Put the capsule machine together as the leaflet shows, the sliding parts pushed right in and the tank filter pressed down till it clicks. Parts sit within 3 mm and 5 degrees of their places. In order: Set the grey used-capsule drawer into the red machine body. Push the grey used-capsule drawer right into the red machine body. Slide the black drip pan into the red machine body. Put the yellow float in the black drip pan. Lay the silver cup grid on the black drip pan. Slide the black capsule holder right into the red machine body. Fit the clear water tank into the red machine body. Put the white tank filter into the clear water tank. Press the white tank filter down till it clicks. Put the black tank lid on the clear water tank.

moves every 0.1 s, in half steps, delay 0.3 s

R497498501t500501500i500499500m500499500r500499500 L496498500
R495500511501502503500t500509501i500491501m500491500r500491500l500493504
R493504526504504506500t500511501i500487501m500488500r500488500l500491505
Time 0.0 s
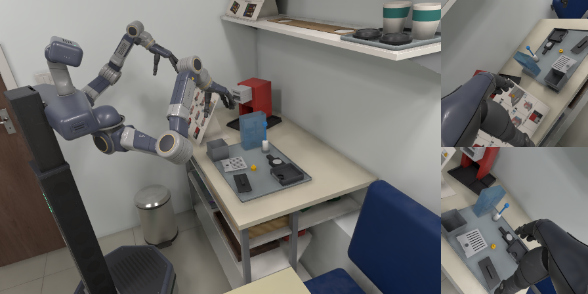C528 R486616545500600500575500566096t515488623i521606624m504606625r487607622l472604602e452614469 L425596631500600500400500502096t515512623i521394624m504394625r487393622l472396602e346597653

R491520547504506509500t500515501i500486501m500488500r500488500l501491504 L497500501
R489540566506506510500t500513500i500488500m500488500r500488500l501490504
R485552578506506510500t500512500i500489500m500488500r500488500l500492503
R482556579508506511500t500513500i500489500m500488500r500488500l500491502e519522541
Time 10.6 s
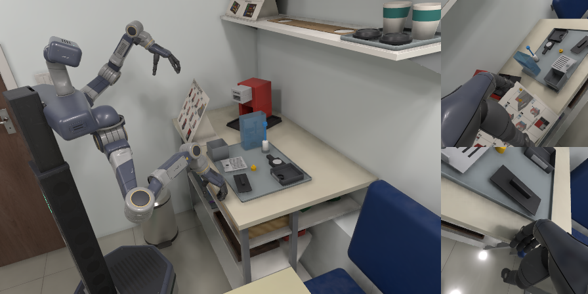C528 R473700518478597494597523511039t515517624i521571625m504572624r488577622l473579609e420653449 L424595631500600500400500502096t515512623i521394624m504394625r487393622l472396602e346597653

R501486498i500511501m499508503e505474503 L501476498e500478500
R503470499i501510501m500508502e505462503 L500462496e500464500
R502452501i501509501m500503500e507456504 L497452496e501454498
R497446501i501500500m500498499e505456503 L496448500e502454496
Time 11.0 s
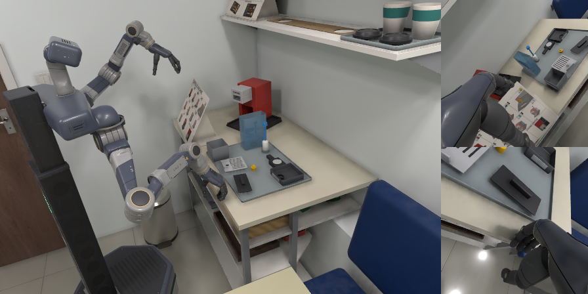C528 R473700518477597494597523511041t515517624i521573625m504574625r488577622l473579609e420652449 L424595631500600500400500502096t515512623i521394624m504394625r487393622l472396602e346597653

R496452500i500495500m500496499e504460502 L495454502e503458499
R496460500i499493500e504462502 L496460500e500462500
R497462501e504464502 L496464500e500464500
R497464501m500499499e503464504 L497464501e502466501
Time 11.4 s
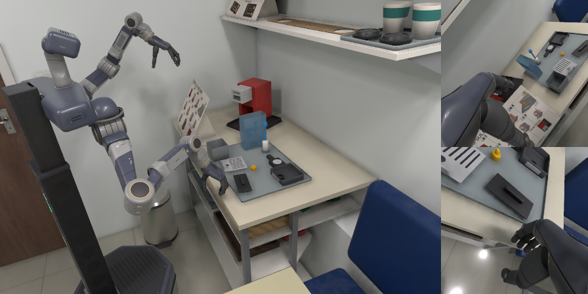C528 R473690518476597494596524511049t515517624i522582626m504579626r488577622l473579609e421641449 L425584631500600500400500502096t515512623i521394624m504394625r487393622l472396602e347585652

R498462499e503462504 L498462499e502464501
R498460499e504460502 L496460498e500462500
R498462499e504464502 L496464500e499466502
R497474501e500468504 L496474500e498474504
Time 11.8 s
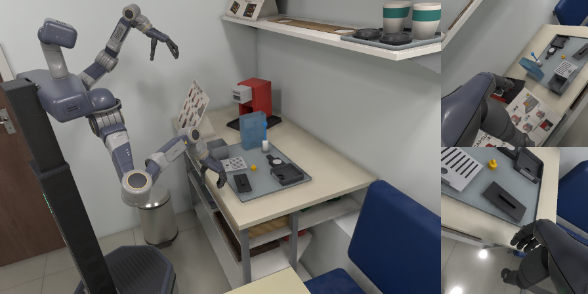C528 R473681518476597494596524511045t515517624i521576626m504577625r488577622l473579609e421633449 L425575631500600500400500502096t515512623i521394624m504394625r487393622l472396602e347577652

Le500490504
hold
hold
R498496499
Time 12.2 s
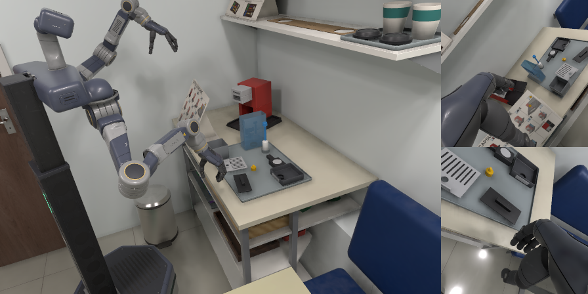C528 R473675518476597494596524511044t515517624i521576626m504577625r488577622l473579609e421626449 L425569631500600500400500502096t515512623i521394624m504394625r487393622l472396602e346571653

hold
hold
Le513512497
Le525524495
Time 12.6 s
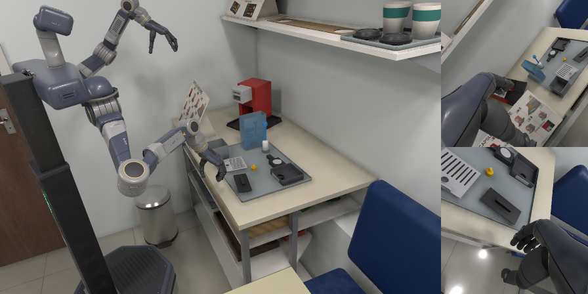C528 R473675518476597494596524511044t515517624i521576626m504577625r488577622l473579609e421626449 L425569631500600500400500502096t515512623i521394624m504394625r487393622l472396602e346571653

Le525522495
hold
hold
hold
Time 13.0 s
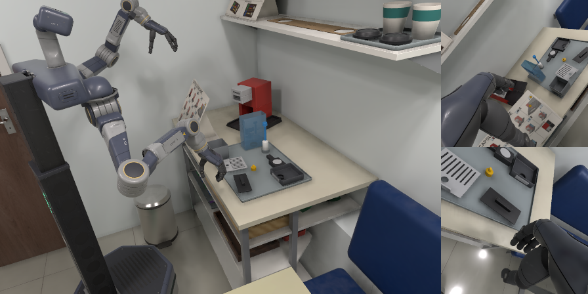C528 R473675518476597494596524511044t515517624i521576626m504577625r488577622l473579609e421626449 L425569631500600500400500502096t515512623i521394624m504394625r487393622l472396602e349574652

hold
hold
hold
B500494495
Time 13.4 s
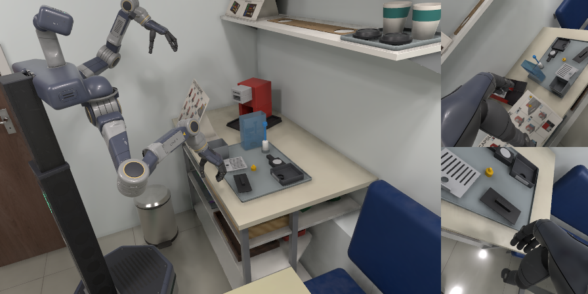C528 R473675518476597494596524511044t515517624i521576626m504577625r488577622l473579609e421626449 L425569631500600500400500502096t515512623i521394624m504394625r487393622l472396602e350575652

B501484486
B501472476
B501462468
B500453461
B500447455
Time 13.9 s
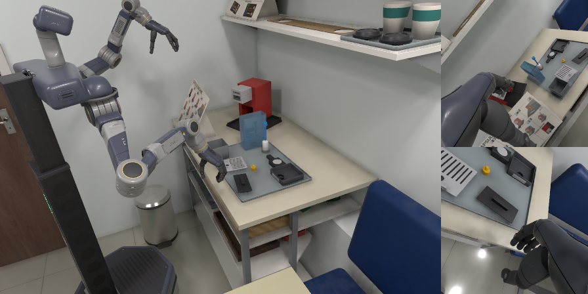C528 R474674514476597494597524509044t515517624i521576626m504577625r488577622l473579609e421626445 L427569628500600499400500504096t515512623i521394624m504394625r487393622l472396602e355575650

B500443452
R496498501500500500500 L494498500 B500442451
R496498501 B500444452
B501447455
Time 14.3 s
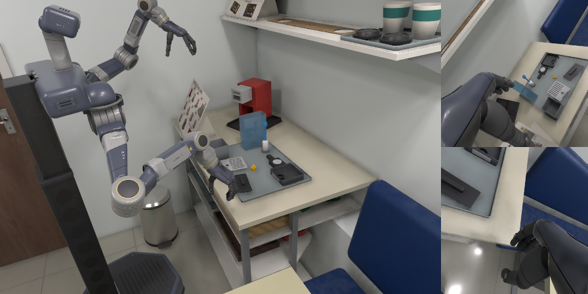C528 R486675477475597498597524496044t515517624i521576626m504577625r488577622l473579609e423626413 L455569596500600500402500518096t515512623i521394624m504394625r487393622l472396602e389575625

B501453460
B500461466
B500470474
B501481484
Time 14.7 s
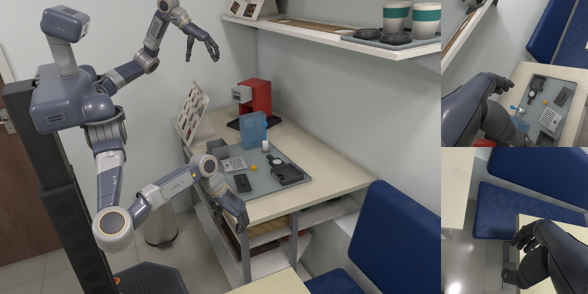C528 R491675442475597501595525483044t515517624i521576626m504577625r488577622l473579609e422626391 L476569564500600500405500530096t515512623i521394624m504394625r487393622l472396602e411575606

hold
hold
hold
hold
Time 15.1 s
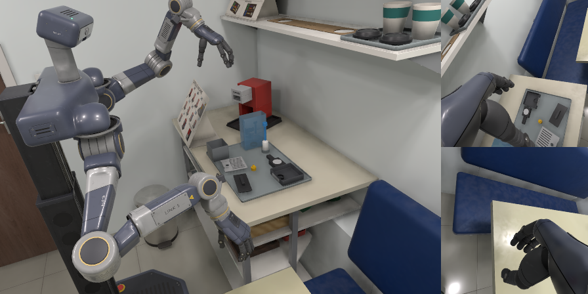C528 R492675418475597504594525475044t515517624i521576626m504577625r488577622l473579609e419626374 L488569541500600500408500538096t515512623i521394624m504394625r487393622l472396602e426575589

hold
hold
hold
hold
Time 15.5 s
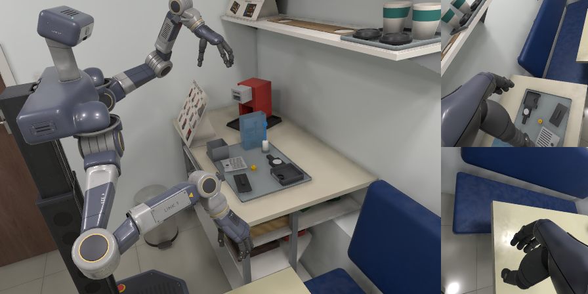C528 R492675421475597503594524476044t515517624i521576626m504577625r488577622l473579609e419626374 L487569544500600499407500538096t515512623i521394624m504394625r487393622l472396602e426575589

hold
hold
E502501
E517508
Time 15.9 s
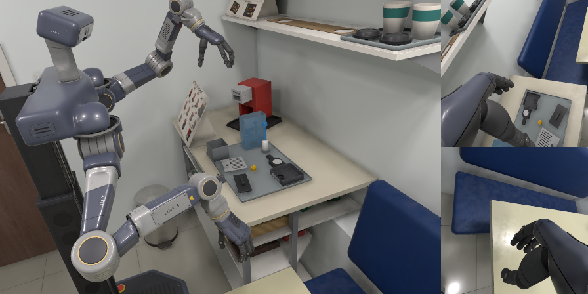C528 R492675419475597503594525475044t515517624i521576626m504577625r488577622l473579609e419626374 L488569542500600500407500538096t515512623i521394624m504394625r487393622l472396602e426575589

E546520
E580535
E609548
E625556
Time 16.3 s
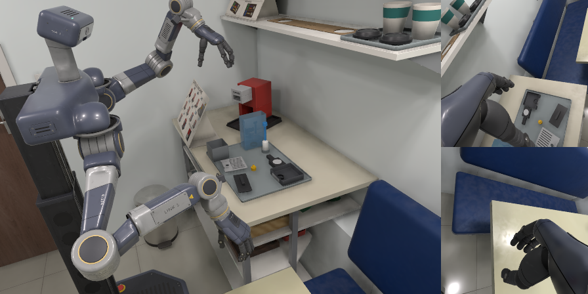C528 R492675420475597503594525476044t515517624i521576626m504577625r488577622l473579609e419626374 L487569543500600500407500538096t515512623i521394624m504394625r487393622l472396602e426575589

E628557
E614551
E587539
E551523
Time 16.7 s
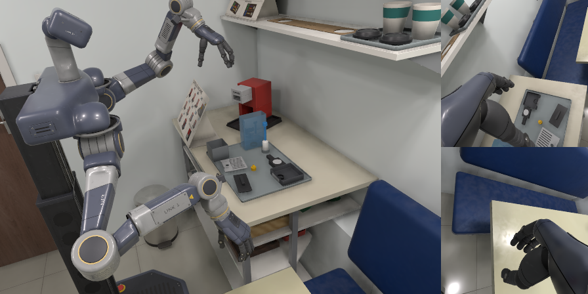C528 R492675420475597503594525476044t515517624i521576626m504577625r488577622l473579609e419626374 L487569543500600500407500538096t515512623i521394624m504394625r487393622l472396602e426575589

hold
hold
hold
hold
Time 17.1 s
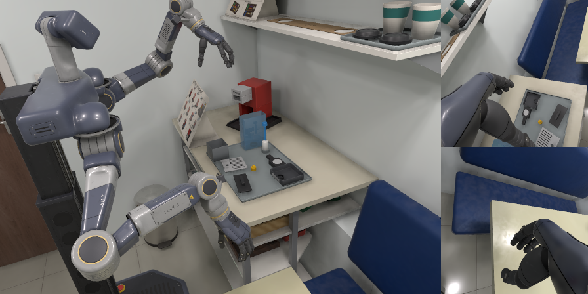C528 R492675420475597503594525476044t515517624i521576626m504577625r488577622l473579609e419626374 L487569543500600500407500538096t515512623i521394624m504394625r487393622l472396602e426575589

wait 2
L495498503499492498500
L493498507495484496500
L492506513493478493500
L488518518492472491500
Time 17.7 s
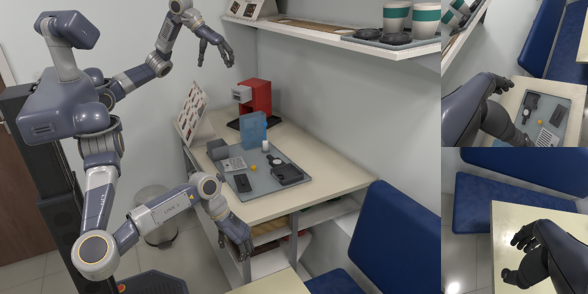C528 R492675420475597503594525476044t515517624i521576626m504577625r488577622l473579609e419626374 L487569543500600500407500537096t515512623i521394624m504394625r487393622l472396602e425575589

L485528522492468491500
L485534524492468491500
L485540524490468492500
L485542524490466492500
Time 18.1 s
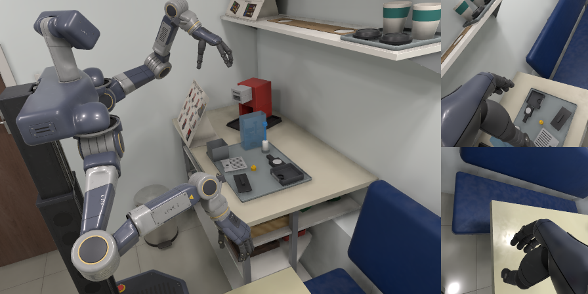C528 R492675420475597503594525476044t515517624i521576626m504577625r488577622l473579609e419626374 L486571545505600496403506522096t515512623i521394624m504394625r487393622l472396602e423578593

L486546526492466491500e470536524
L484548527492468491500e467536526
L483550528490470492500
L483550528490468492500
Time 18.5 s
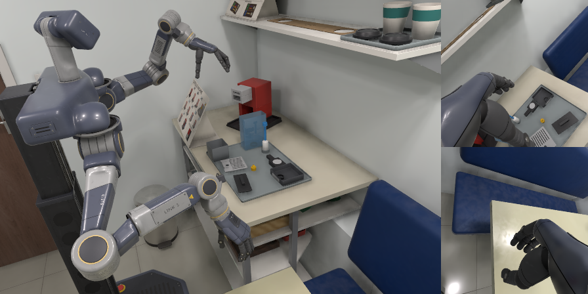C528 R492675420475597503594525476044t515517624i521576626m504577625r488577622l473579609e419626374 L484580550513599491401513496096t515512623i521394624m504394625r487393622l472396602e418587599

L483552528492468491500
L484554530492468491500
L484556530492468491500
L484556530492468491500
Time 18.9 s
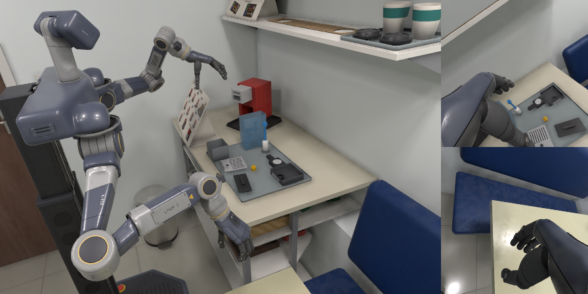C528 R492675420475597503594525476044t515517624i521576626m504577625r488577622l473579609e419626374 L481592556524596488407519468096t515512623i521394624m504394625r487393622l472396602e408599604

L485556532490468492500e468544502
L483558533490468492500e466544499
L483558533493468493500e466548499
L483558533493468493500e466550496
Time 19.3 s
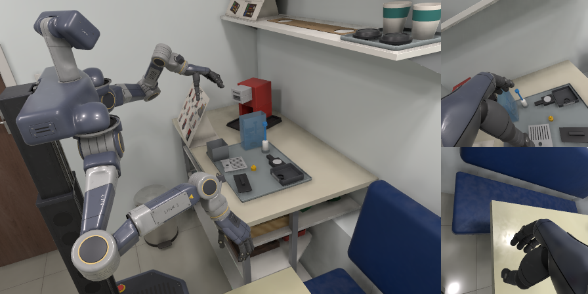C528 R492675420475597503594525476044t515517624i521576626m504577625r488577622l473579609e419626374 L479603562532594488418522448096t515512623i521394624m504394625r487393622l472396602e403608605

L483558533492468491500e466550491
L483560533492466491500e465552487
L483560533490466492500e466550484
L483558533490468492500
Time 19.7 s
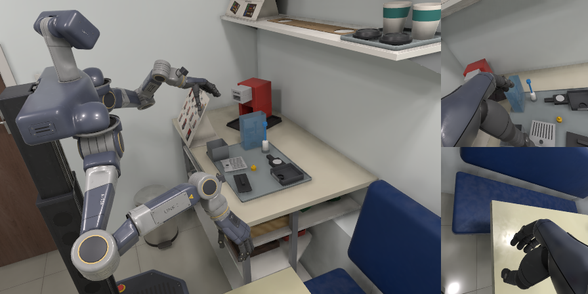C528 R492675420475597503594525475044t515517624i521576626m504577625r488577622l473579609e419626374 L476616570541591491435522428096t515512623i521394624m504394625r487393622l472396602e395619605

L484558534492468491500
L484558534492468491500
L485558532493468493500e470540476
L485558532493468493500e475534476
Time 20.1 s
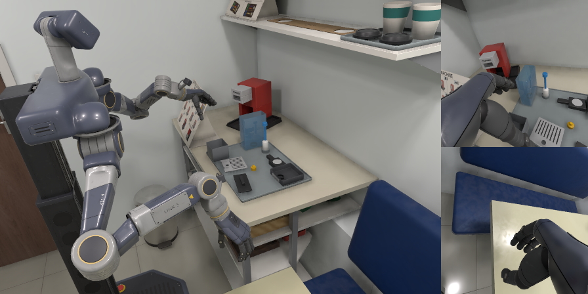C528 R492675420475597503594525476044t515517624i521576626m504577625r488577622l473579609e419626374 L473629577549587496457520412096t515512623i521394624m504394625r487393622l472396602e387630601

L485556532490468492500e475536473
L485556532490466492500e479536471
L488558532492466491500e482532469
L488560529492468491500e485530469
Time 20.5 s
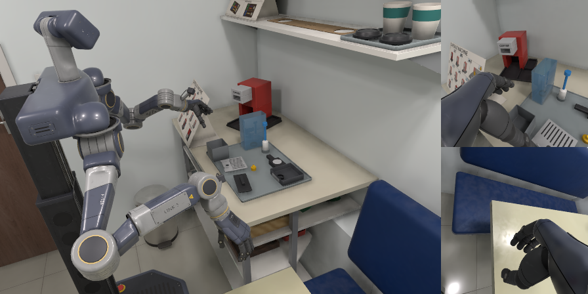C528 R492675420475597503594525476044t515517624i521576626m504577625r488577622l473579609e419626374 L471642585554584503481516403096t515512623i521394624m504394625r487393622l472396602e380640596

L491560527490468492500e491528468
L493560526491468494500e498526468
L498556523493472493500e503522472
L499552517494476494500e506518477
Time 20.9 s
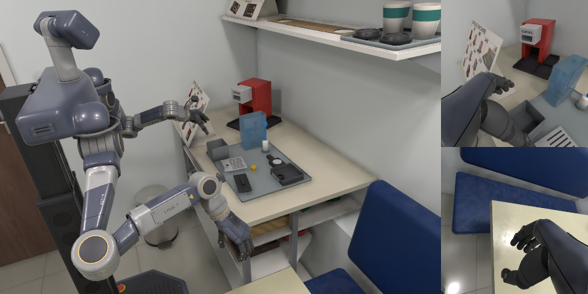C528 R492675420475597503594525476044t515517624i521576626m504577625r488577622l473579609e419626374 L468657593558580512510508401096t515512623i521394624m504394625r487393622l472396602e374649587

L503542512495480496500e508512483
L504530507497486495500e508508487
L502516503
hold
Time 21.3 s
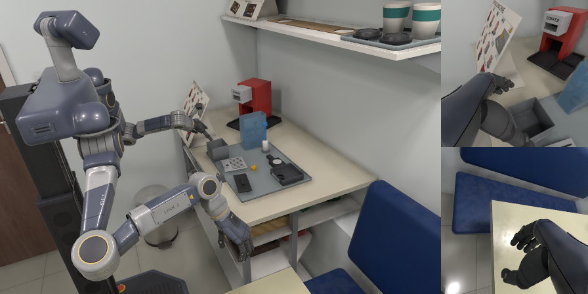C528 R492675420475597503594525476044t515517624i521576626m504577625r488577622l473579609e419626374 L468669597559579520530502405096t515512623i521394624m504394625r487393622l472396602e375653582

hold
L497498499
hold
hold
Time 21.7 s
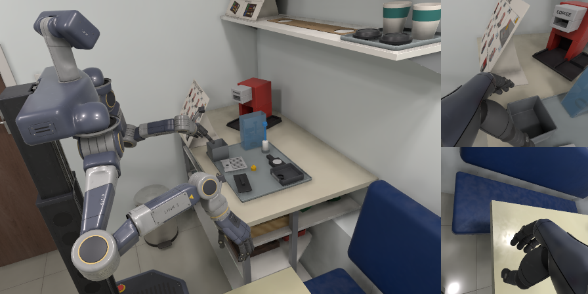C528 R492675420475597503594525476044t515517624i521576626m504577625r488577622l473579609e419626374 L469672598559578522534500406096t515512623i521394624m504394625r487393622l472396602e376653581

hold
L496498501
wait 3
L506518501
L512538504
L514546503
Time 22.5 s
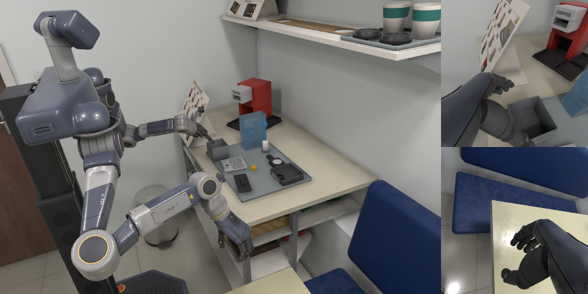C528 R492675420475597503594525476044t515517624i521576626m504577625r488577622l473579609e419626374 L469672598559578522534500406096t515512623i521394624m504394625r487393622l472396602e375653581

L512542504498500501500
L511536505e509500499
L508530504e507498503
L503516501
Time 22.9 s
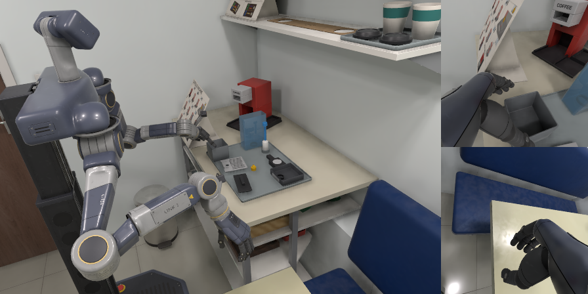C528 R492675420475597503594525476044t515517624i521576626m504577625r488577622l473579609e419626374 L471678599559578522534500406096t515512623i521394624m504394625r487393622l472396602e376655579

L500504500
hold
hold
Lt500496501i500504501m500504500r500504500l500503502
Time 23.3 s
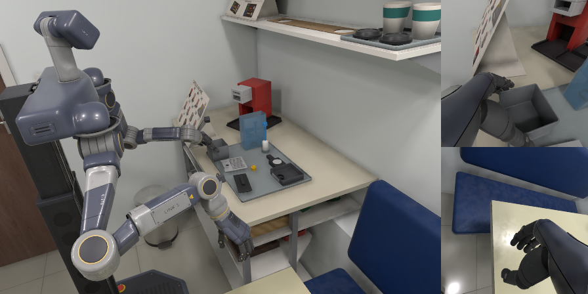C528 R492675420475597503594525476044t515517624i521576626m504577625r488577622l473579609e419626374 L473685599559578521534500406096t515512623i521394624m504394625r487393622l472396602e377655579

Lm500505500r500505500
Li500506501m500505500r500505500l500503502
Lt500493500i500506500m500505500r500505500l500504502
Lt500494500i500505500m500505500r500505500
Lt500497500i500504500m500505500r500505500l500503501
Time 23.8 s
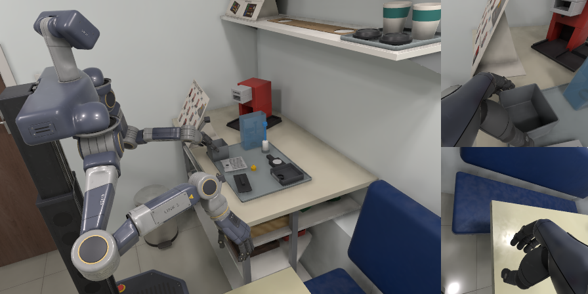C528 R492675420475597503594525476044t515517624i521576626m504577625r488577622l473579609e419626374 L473685599559578521534500406094t515508624i521399625m504398625r488398622l472399604e377655579

Lt500501500i500499500m500505500r500505500
Lt500492501i500503501m500501500r500506500l500504502
Lt500479501i500509501m500502500r500504500l500504502
Lt501467500i500515501m500505500
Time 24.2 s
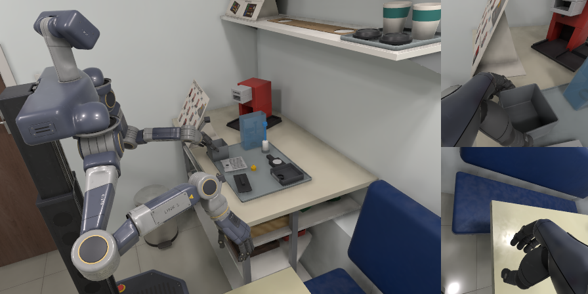C528 R492675420475597503594525476044t515517624i521576626m504577625r488577622l473579609e419626374 L474685599559578521534500406088t515506624i521403625m504404625r488404621l472403606e377655579

Lt500466499i500517501m500508500r500505501
Lt500467499i500518501m500510500l500501501
hold
hold
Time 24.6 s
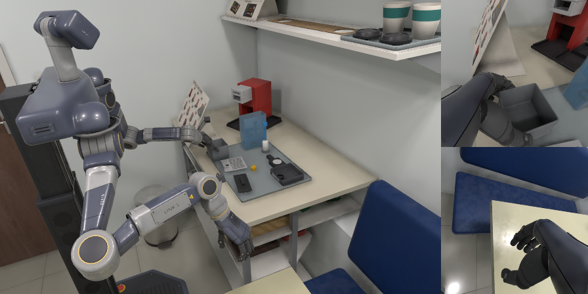C528 R492675420475597503594525476044t515517624i521576626m504577625r488577622l473579609e419626374 L474685599559578521534500406084t516502624i521403625m504403625r487404621l472407608e377655579

L497482499r501505500
L497464499
L498450501
L497440502502498499500e515486519
L496426505e519480526
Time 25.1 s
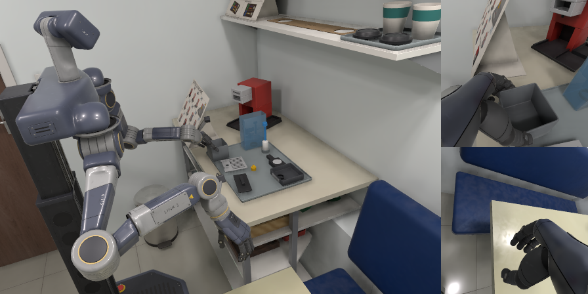C528 R492675420475597503594525476044t515517624i521576626m504577625r488577622l473579609e419626374 L473683599559578521534500406083t516502624i521404625m504403625r488404621l472409609e378654580

L497414509e520478527
L494408513500502500500e520474530
L491406515500504500500e519468533
L490408521500504500500e517466534
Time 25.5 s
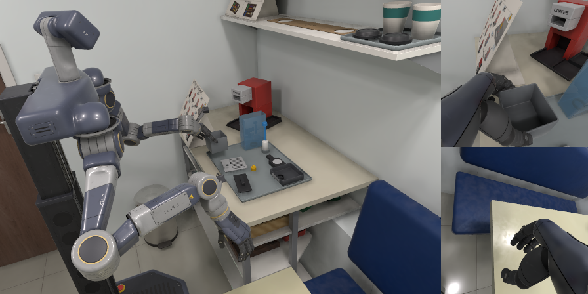C528 R492675420475597503594525476044t515517624i521576626m504577625r488577622l473579609e419626374 L473668600559578522535500406083t515502624i521404625m504403625r488404621l472409609e381650584

L489410524499504498500e517464534
L488416525499504498500e514464532
L486424526e511466528
L484438527e506470524
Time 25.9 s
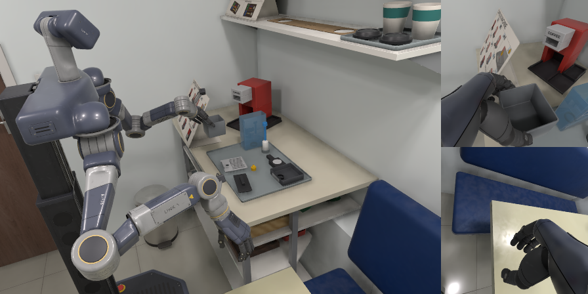C528 R492675420475597503594525476044t515517624i521576626m504577625r488577622l473579609e419626374 L472648604559578520533500405083t515502624i521404625m504403625r488404621l472409609e385643592

L485450524
L487464523
L489478519500498500500
L490490511
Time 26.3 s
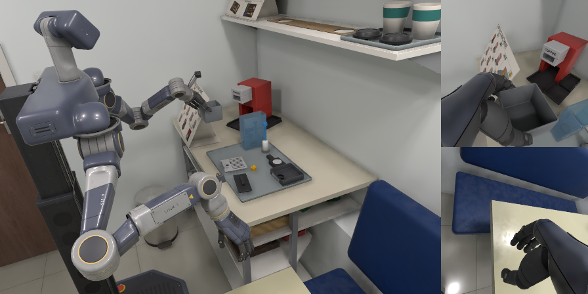C528 R492675420475597503594525476044t515517624i521576626m504577625r488577622l473579609e419626374 L469633610560578519531500405083t515502624i521404625m504403625r488404621l472409609e387637597

hold
L497498499
hold
hold
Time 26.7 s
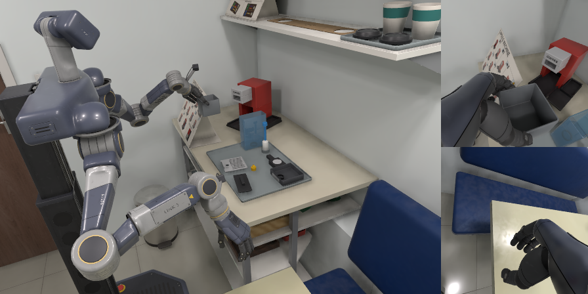C528 R492675420475597503594525476044t515517624i521576626m504577625r488577622l473579609e419626374 L467629613559578519532499405083t515502624i521404625m504403625r488404621l472409609e387635598

Lt500468499i499518501r500506501 B506500500
B516500500
B527500500
B537500500
B545500499
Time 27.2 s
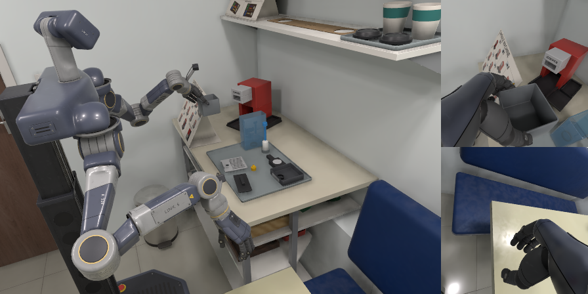C528 R493675420476597503594524476044t515517624i521576626m504577625r488577622l473579609e420626375 L468628613560578520532499405083t515502624i521404625m504403625r488404621l472409609e387635598

B551500499
B553501500
B553501500
B551500500
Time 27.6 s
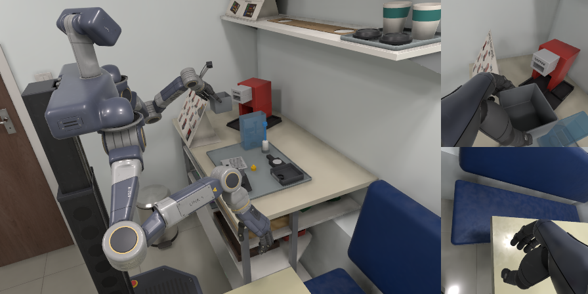C528 R513675427475597503594525475044t515517624i521576626m504577625r488577622l473579609e440626382 L488629620560578519532499405083t515502624i521404625m504403625r487404622l472409609e408635606

B546500500
B539500499
B530500499
B519500500
